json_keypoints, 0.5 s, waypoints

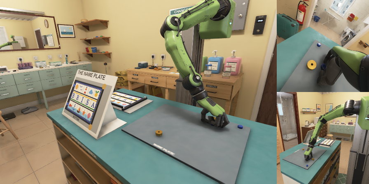R 224 -520 5, 1 5 -100, 100 -10 0, 17, tips 17 24 106, 17 70 107, 7 43 75, -10 40 66. Base. Camera 364 -1158 367, -64 70 -32, 74 67 -3
{"arm": {"points": [223.2, -526.0, 124.4, 205.6, -518.0, 4.5, 242.4, -521.7, 4.6], "thumb": [17.2, 24.4, 106.3], "index": [17.2, 69.5, 107.2], "middle": [6.7, 43.1, 74.6], "ring": [-9.8, 40.2, 66.4]}, "base": [0.0, 0.0, 0.000]}

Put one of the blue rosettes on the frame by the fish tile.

{"arm": {"points": [223.2, -525.9, 124.2, 208.9, -518.4, 4.3, 238.7, -521.3, 4.3], "thumb": [17.4, 28.9, 106.3], "index": [17.2, 65.5, 108.2], "middle": [5.8, 43.2, 75.5], "ring": [-9.8, 40.4, 65.7]}, "base": [0.0, 0.0, 0.001]}
